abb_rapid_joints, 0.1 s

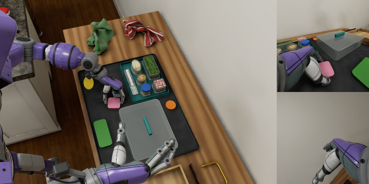R joints 68 68 -6 139 -128 67 -53, 461 -208 1378, 65 75 -13, 76 -64 7, 96, tips 15 -12 123, 21 106 124, 4 106 125, -13 107 122. L joints 42 54 -38 99 81 -43 11, 470 176 878, -16 -51 -85, -95 30 0, 38, tips 16 -9 125, 15 -81 126, 6 -44 74, -10 -40 66. Torso joints 479. Base. Camera 361 -394 1897, 20 49 -85, 95 -32 4
T_ROB_R: MoveAbsJ [67.6,68.4,-5.6,139.1,-128.2,67.3,-53.1], vmax, fine, tool0;
T_ROB_R: g_MoveTo 96.0;
T_ROB_R: Set_thumb [15.0,-12.0,123.1];
T_ROB_R: Set_index [21.1,105.7,124.2];
T_ROB_R: Set_middle [4.0,106.3,125.3];
T_ROB_R: Set_ring [-12.5,106.7,121.6];
T_ROB_L: MoveAbsJ [42.1,54.2,-38.1,98.9,81.4,-43.4,10.7], vmax, fine, tool0;
T_ROB_L: g_MoveTo 38.0;
T_ROB_L: Set_thumb [16.1,-9.3,124.7];
T_ROB_L: Set_index [15.3,-81.1,125.5];
T_ROB_L: Set_middle [6.2,-43.5,74.1];
T_ROB_L: Set_ring [-9.9,-40.2,66.3];
Set_torso [478.6];
Set_base [0.0,0.0,0.0];

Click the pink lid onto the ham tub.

T_ROB_R: MoveAbsJ [67.8,68.4,-5.8,139.1,-128.2,67.3,-53.1], vmax, fine, tool0;
T_ROB_L: MoveAbsJ [42.1,54.2,-38.1,98.8,81.3,-43.4,10.6], vmax, fine, tool0;
T_ROB_L: g_MoveTo 20.9;
T_ROB_L: Set_thumb [16.1,-24.9,123.2];
T_ROB_L: Set_index [16.3,-65.3,123.5];
T_ROB_L: Set_middle [6.2,-43.5,71.1];
T_ROB_L: Set_ring [-9.9,-40.2,63.3];
